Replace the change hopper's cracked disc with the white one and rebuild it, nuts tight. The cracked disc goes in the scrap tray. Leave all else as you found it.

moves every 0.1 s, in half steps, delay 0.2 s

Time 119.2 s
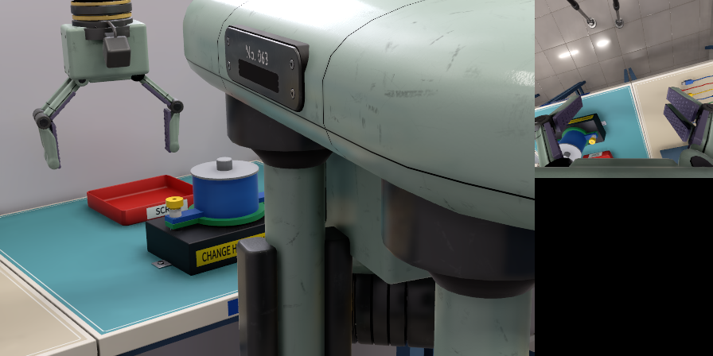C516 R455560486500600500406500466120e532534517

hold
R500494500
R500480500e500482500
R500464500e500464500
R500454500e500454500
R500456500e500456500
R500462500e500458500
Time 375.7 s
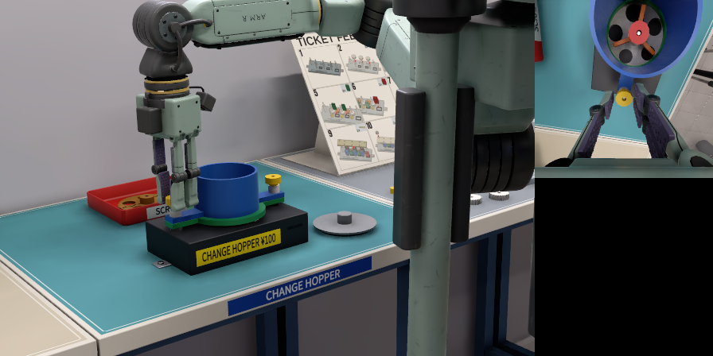C516 R462593559500600500574500432032e544533597

R500498500500406500500
R500500500500386500500e489544515
R500500500500382500500
R500502500500380500500
R500500500502380501500
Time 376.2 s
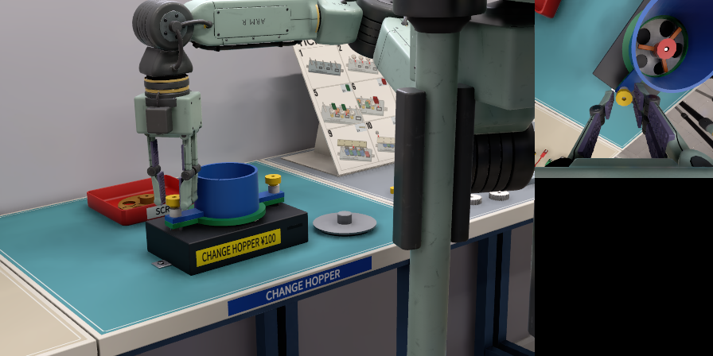C516 R462593559500600499600500496031e543542599

R500500500502380501500
R501500498500382500500e497508501
R500500500500382500500
R500500500500382500500e500500500
R500502500500380500500e501494498
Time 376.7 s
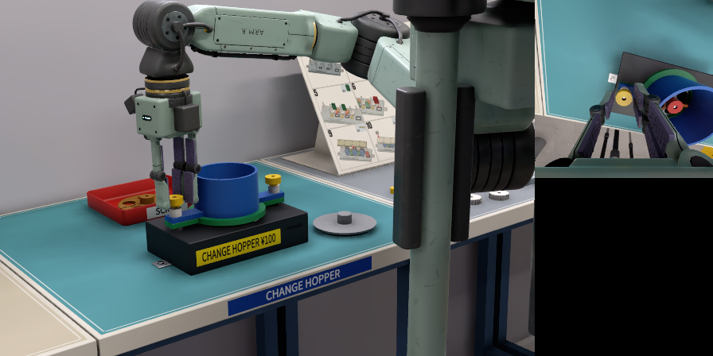C516 R462593559500600500548500588031e541547601

R500500500500378500500
R500500500500380500500e500500500
R500500500500378500500
R502500501502378501500e500500500
R500500500500382500500e501492498
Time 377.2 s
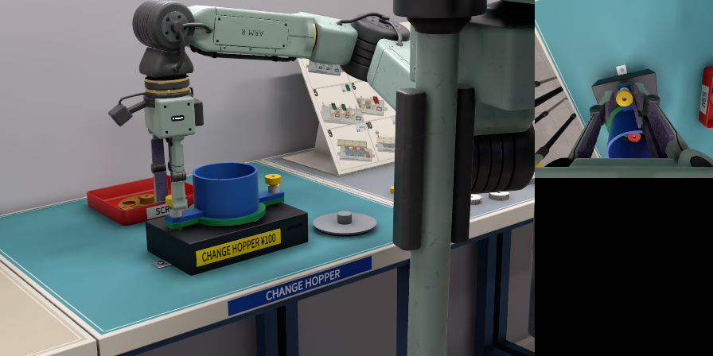C516 R462593559500600500441500581031e541548601

R500500500500382500500
R500500500500382500500e501494498
R500500500500380500500
R500498500502380501500e501494498
R500502500500378500500e503494499
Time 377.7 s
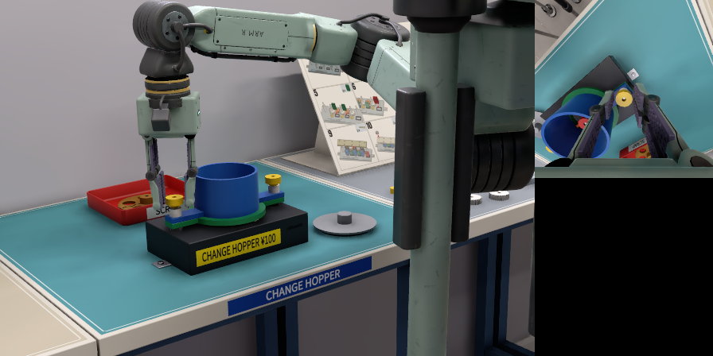C516 R462593559500600500401500483031e541547601

R500500500500390500468
R500500500500430500500
R500500500500476500500
hold
hold
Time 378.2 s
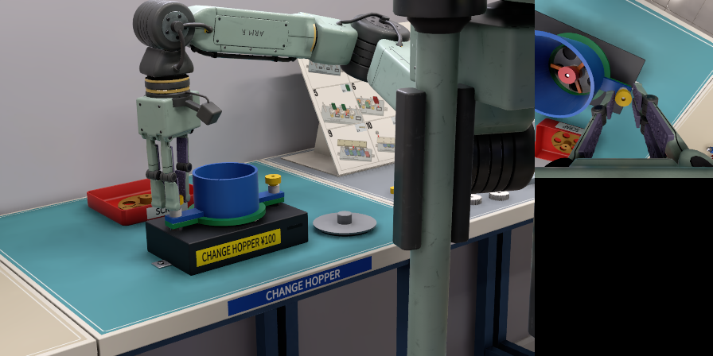C516 R463593559500600500450500413025e541548601

hold
R500500500500500500500
hold
R500500500500508500500
R498500499500550500500
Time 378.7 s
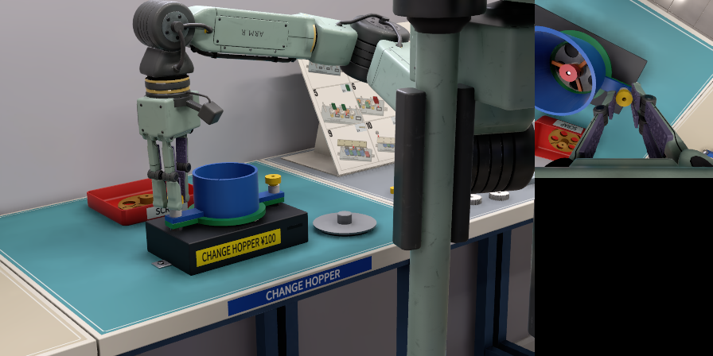C516 R463593559500600500451500413024e541548601

R498500499500596500500
R500500500500616500500
R500500500500620500500
R500500500500618500500
R500500500500622500500
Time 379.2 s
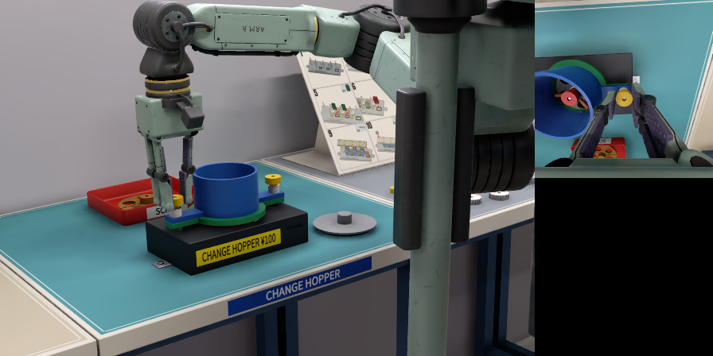C516 R463593559500600500406500465023e543542599

R499500502500618500500e502488497
R499500502500618500500e501496498
R500500500500618500500e499504502
R500500500500618500500e500498500
R502500501500620500500e499506502
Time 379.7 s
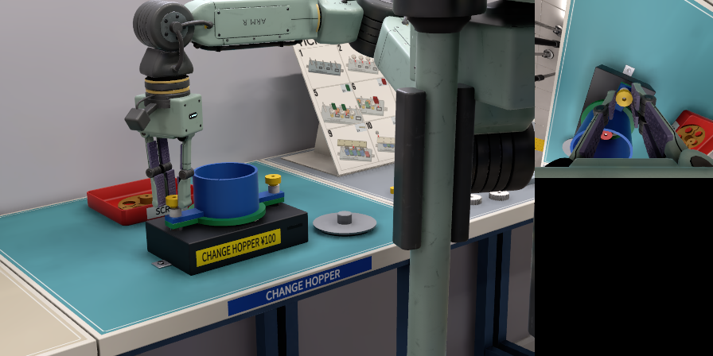C516 R462593558500600500428500569023e544537598

R502500501500620500500
R502500501500620500500e500500500
R502500501500622500500e500500500
R502500501498620499500e499506502
R502500501500620500500e502500501
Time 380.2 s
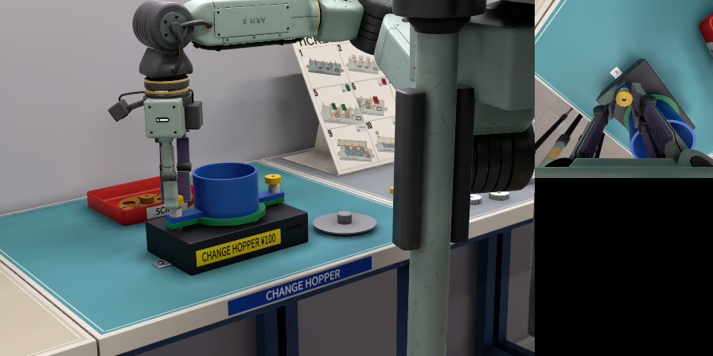C516 R462593559500600500531500595023e544537598

R503500499500618500500e501506503
R503500499500620500500e502500501
R503500499500618500500e503496499
R503500499499620502500e503498499
R501500498499622502500
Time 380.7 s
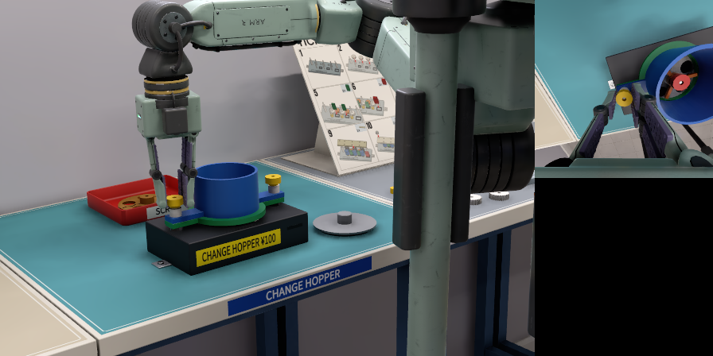C516 R462593559500600500599500514023e543537598

R501500498499612502500e508472491
R501500498500570500500
R501500498500524500500
hold
hold
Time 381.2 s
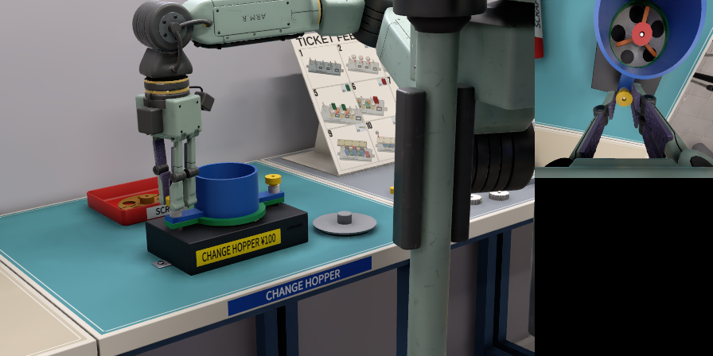C516 R462593559500600500574500432023e544533596

R501500498500498500510
R501500498500498500508
hold
hold
R500500500499492502500
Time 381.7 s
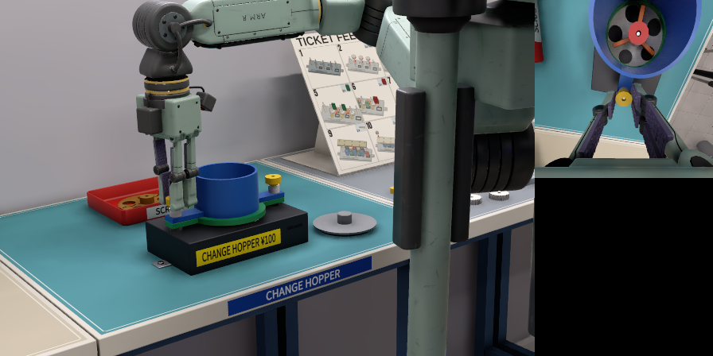C516 R463593559500600500574500432031e544533596

R500500500500450500500
R500500500500406500500
R498500499500384500500
R499500502500380500500e490544513
R500500500500382500500
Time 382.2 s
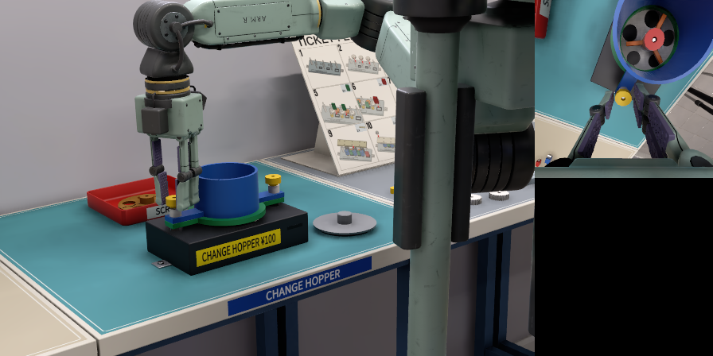C516 R462593559500600500596500474032e544538598

R500500500500380500500
R500500500502380501500
R500500500500382500500e494516503
R500502500501380498500e497504501
R500502500500382500500
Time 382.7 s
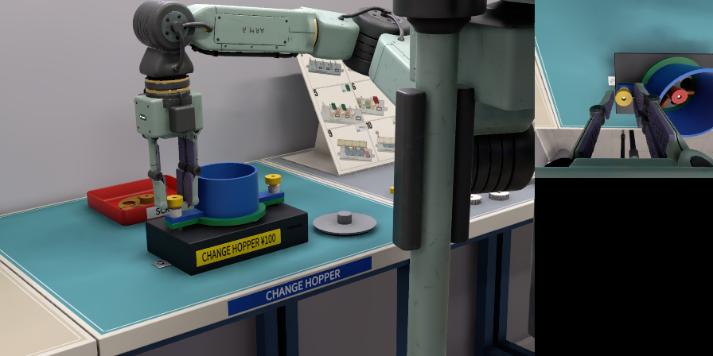C516 R462593559500600500574501567032e542546600

R500500500500382500500e504496500
R500500500500382500500
R500498500502382501500e500500500
R500500500500380500500e503494499
R502500501500378500500
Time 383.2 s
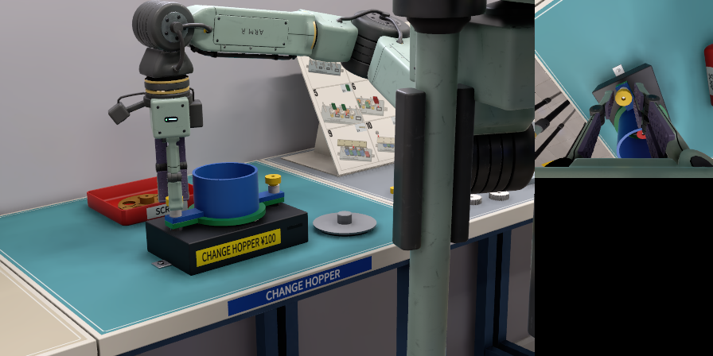C516 R462593558500600500461500592032e541548601

R500500500500380500500e504494500
R500500500500380500500
R500500500500380500500e498498499
R498502499500380500500e498498499
R500500500500382500500
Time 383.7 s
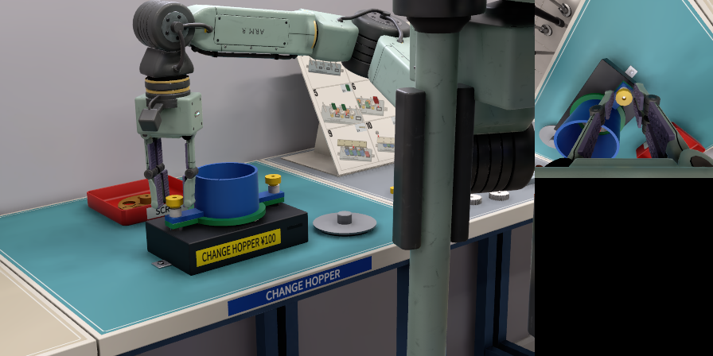C516 R463593559500600500400500504032e541547601

R500500500500380500500e501494498
R500500500500390500468
R500498500502430501500
R500500500500474500500
hold
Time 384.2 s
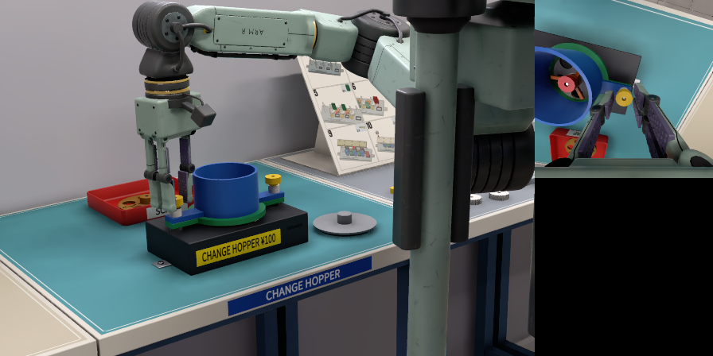C516 R462593558500600499447499415030e541548601

hold
hold
hold
hold
R500500500500508500500
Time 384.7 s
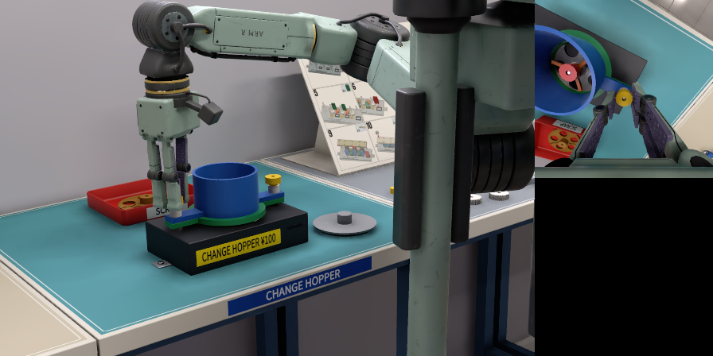C516 R462593559500600500451500413024e541548601

R500500500500550500500
R500500500500596500500
R500500500500618500500
R500500500500618500500
R500500500500618500500
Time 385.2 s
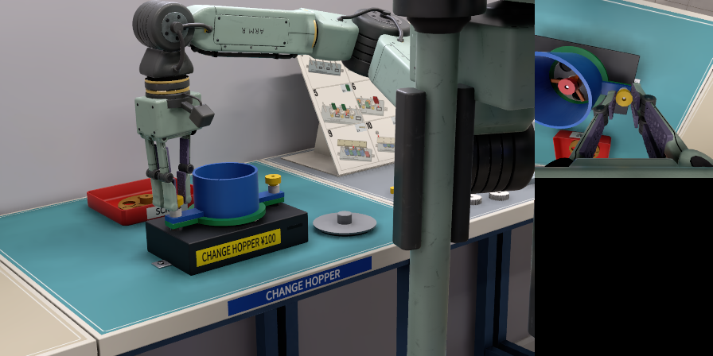C516 R462593559500600500416500445023e542543600

R500500500500620500500e507474492
R500500500500620500500e503484495
R500500500500620500500e500500500
R500500500500618500500e499504502
R500500500500620500500e501494498
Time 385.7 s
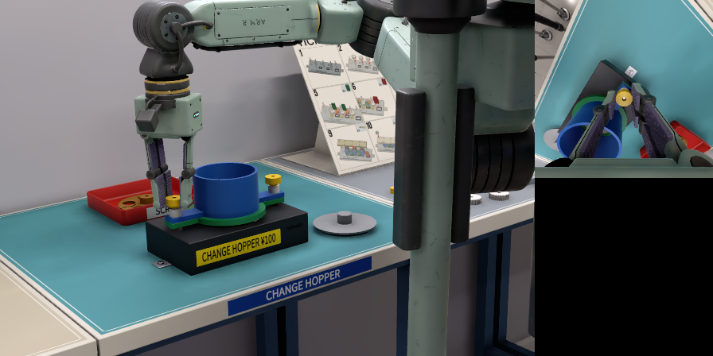C516 R462593558500600500415500552023e544537598

R500500500500620500500e500498500
R502500501500620500500e502500501
R502500501500618500500e500502500
R502500501500620500500e500502500
R502500501500618500500e499506502
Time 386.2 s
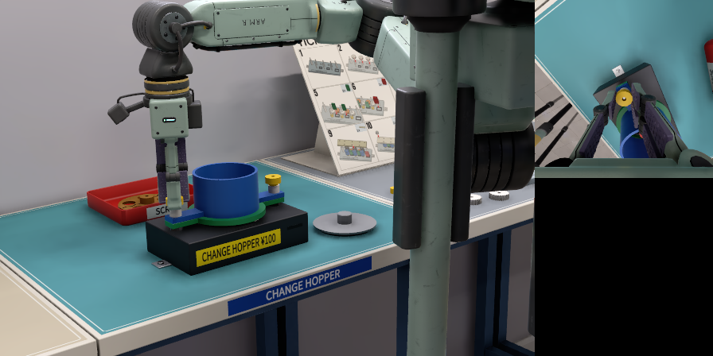C516 R462593559500600500510500600023e544537598

R502500501500620500500
R502500501500618500500e503496499
R503500499500620500500e502500501
R501500498500620500500e501506503
R501500498500618500500e503498499
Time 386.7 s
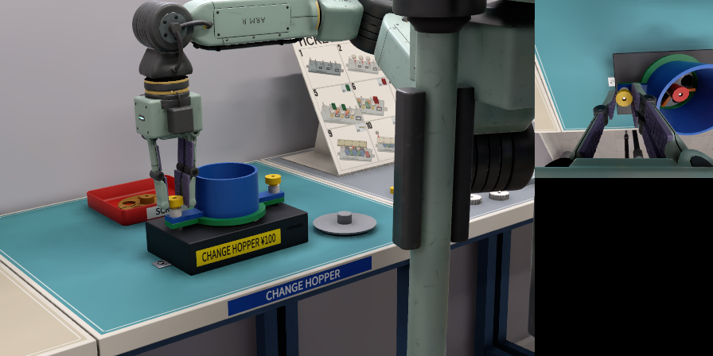C516 R462593559500600500594500534023e544537598

R501500498500620500500
R501500498500614500500
R501500498500570500500
hold
hold
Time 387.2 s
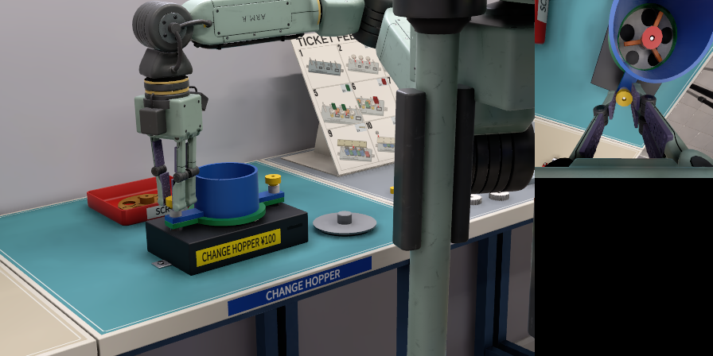C516 R462593559500600500576500435023e545531596

hold
R501500498500500500510
R501500498500500500508
hold
hold
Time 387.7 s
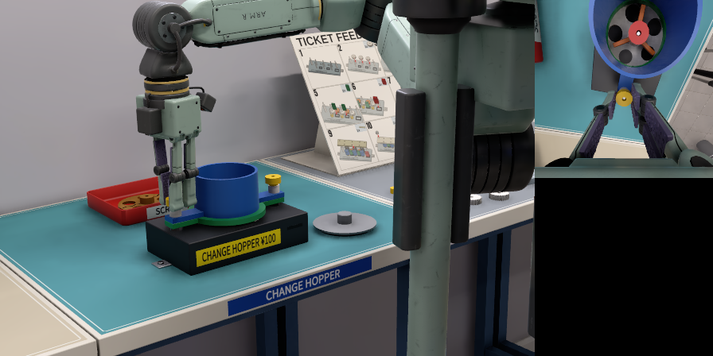C516 R462593559500600500573500432027e545531595

R500500500500472500500
R500500500500424500500e494534515
R500500500500392500500
R497500501500382500500
R500500500500380500500
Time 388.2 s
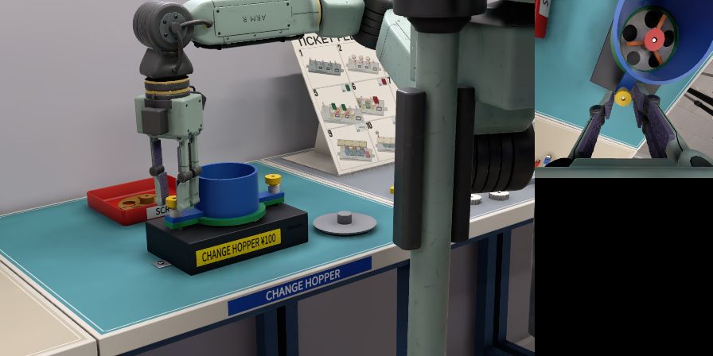C516 R463593559500600500596500473032e544536598

R500500500500380500500
R500502500500382500500e490542510
R500500500500380500500
R500500500500378500500e495520504
R500500500500380500500e500500500
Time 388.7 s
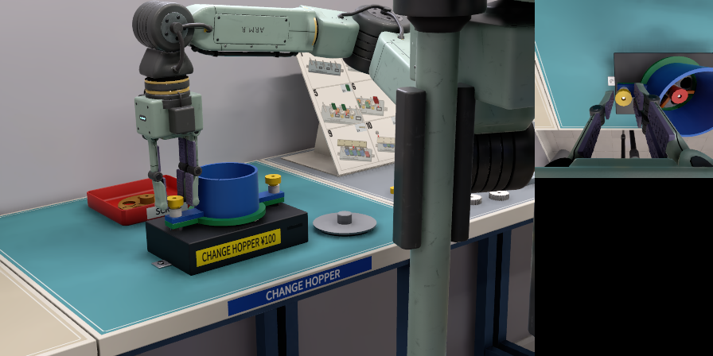C516 R462593559500600500566500576032e541547600

R500500500500380500500
R500500500500380500500e503496499
R500502500500382500500
R500500500500382500500e503494499
R500500500500378500500e503494499
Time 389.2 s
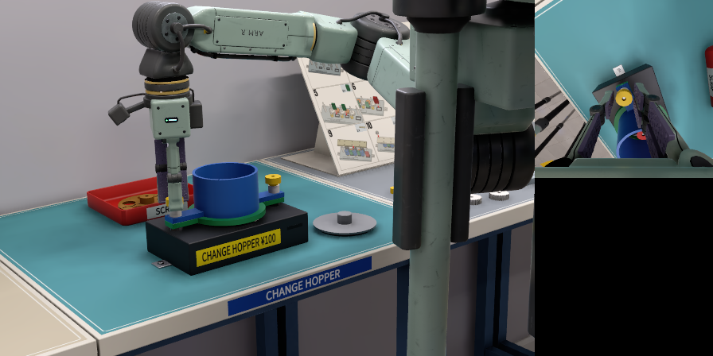C516 R462593559500600500461500592032e541548601

R500498500500380500500
R500500500500382500500e500498500
R500502500500380500500
R500500500500382500500e503494499
R500500500500382500500e501494498
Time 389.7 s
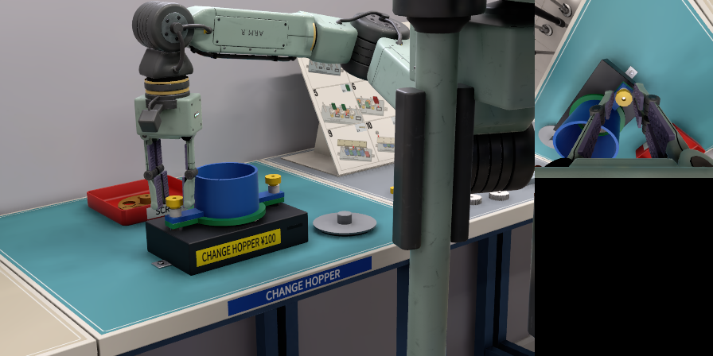C516 R462593559500600500400500504032e541548601

R499498502502380501500
R500500500500380500500e500498500
R500502500500408500468e504486498
R500500500500456500500
R500500500500488500500
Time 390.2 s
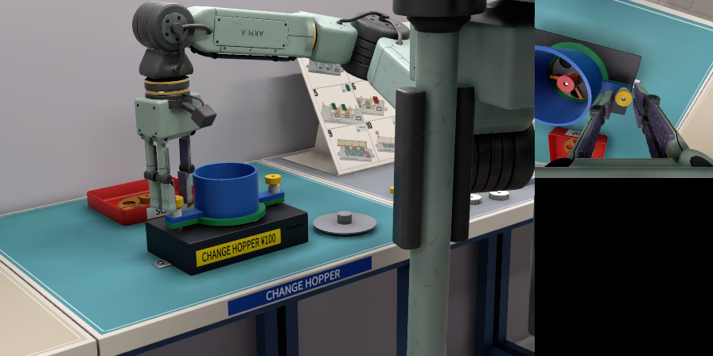C516 R462593559500600500441500419032e541547601

R500500500
hold
hold
hold
hold
